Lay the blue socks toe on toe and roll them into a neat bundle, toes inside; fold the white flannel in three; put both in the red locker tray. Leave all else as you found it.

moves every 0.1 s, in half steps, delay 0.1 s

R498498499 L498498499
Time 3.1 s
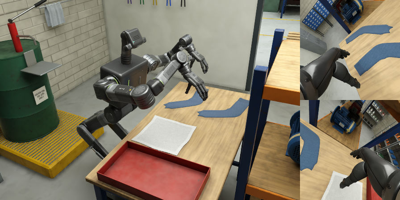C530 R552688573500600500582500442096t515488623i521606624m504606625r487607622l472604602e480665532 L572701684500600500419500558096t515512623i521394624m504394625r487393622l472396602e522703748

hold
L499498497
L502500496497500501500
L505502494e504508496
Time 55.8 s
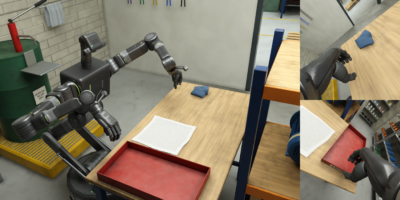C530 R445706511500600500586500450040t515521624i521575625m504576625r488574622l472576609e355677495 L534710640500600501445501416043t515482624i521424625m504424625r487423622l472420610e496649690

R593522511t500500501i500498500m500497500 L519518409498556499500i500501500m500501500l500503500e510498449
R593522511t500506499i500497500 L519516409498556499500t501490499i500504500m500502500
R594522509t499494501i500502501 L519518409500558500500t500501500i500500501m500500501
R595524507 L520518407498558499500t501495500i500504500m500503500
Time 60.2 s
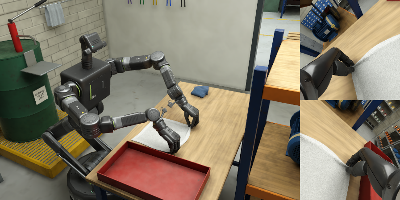C530 R515735519509599495586490450002t514537625i521554626m504554627r487548622l472549610e412687508 L545735570509600495414510550001t515463626i521447626m504447627r487453622l472451609e503665661

R478446513485500472500t505534484i498479491m501487494 L476446513484500474500t502476491i499515494m501507495
R489474508 L487472507491500487500t504466485i498520491m501509494
R499494502m501488494 Lt504465483i497521490
Lm501510495
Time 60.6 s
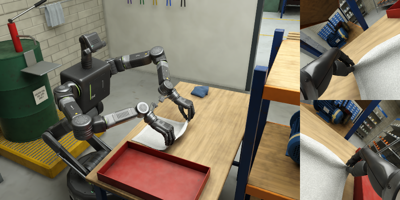C530 R512726521524596486583472452000t515539625i523553626m504554627r488547622l472549610e408687505 L542726571524596486417528548000t515461625i522447626m504448626r487453622l472451609e503663666

hold
Rt503533484 Li498522490
Rm502489494
hold
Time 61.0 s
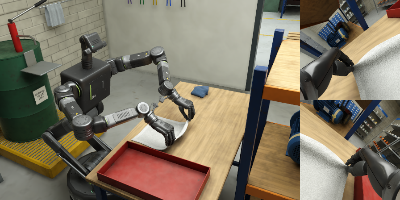C530 R512726521524596486583473452000t516539625i523553627m503552626r488547622l472549610e408687505 L542727571524596486417527548000t515460625i521447626m504448626r487453622l472451609e503663666

hold
Rt503533484
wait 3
R476486513496500494500 L477486515498500495500e497486514
R452476525494500490500 L454476529494500490500
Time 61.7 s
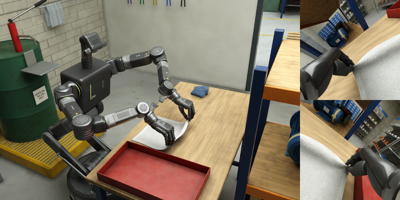C530 R512726521524596486583472452000t516539625i523553627m503552626r488547622l472549610e407686505 L542727572524596486417527548000t515461625i522447626m504448626r487453622l472451609e503662667

R437478533493500487500 L439478537491500487500
R436494535491500487500 L437494538492500485500
R445514530493500487500 L445516533493500487500e503514521
R454530526495500488500 L455530527494500490500
